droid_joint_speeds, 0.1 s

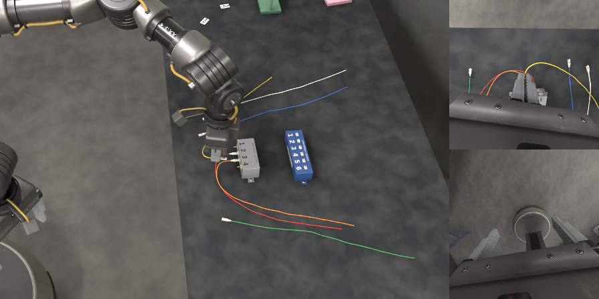R joints 138 -9 -133 104 -30 36 -156, 457 7 181, 0 0 -100, 0 -100 0, 110. L joints 103 37 -122 60 -75 23 -42, 611 449 58, -3 -2 -100, -43 90 -1, 3. Torso joints 668. Camera 1084 -360 1229, -31 55 -78, 86 51 2

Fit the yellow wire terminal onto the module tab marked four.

[0.00, 0.01, 0.00, 0.01, 0.00, 0.00, 0.00, 0.00, -0.17, -0.17, 0.04, -0.41, 0.04, 0.07, 0.31, 1.00, -0.002]
